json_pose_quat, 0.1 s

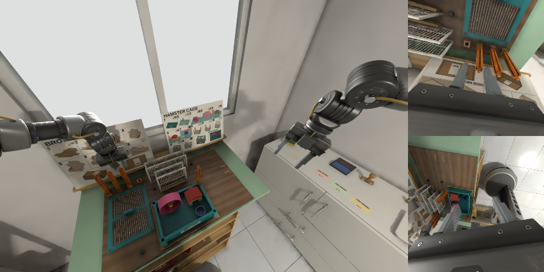R 461 -324 1248, 0 31 -95, -70 -68 -22, 70. L 608 391 1065, 18 8 -98, -41 91 0, 35. Base. Camera 136 -4 1624, 78 -4 -63, -6 -100 0
{"right": {"position": [0.461, -0.324, 1.248], "rotation": [0.143, -0.913, 0.376, 0.060], "gripper": 0.070}, "left": {"position": [0.608, 0.391, 1.065], "rotation": [0.097, -0.207, 0.973, 0.018], "gripper": 0.035}, "base": [0.000, 0.000, 0.000]}

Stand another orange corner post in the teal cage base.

{"right": {"position": [0.461, -0.324, 1.247]}, "left": {"position": [0.608, 0.405, 1.063], "rotation": [0.101, -0.207, 0.973, 0.022]}}
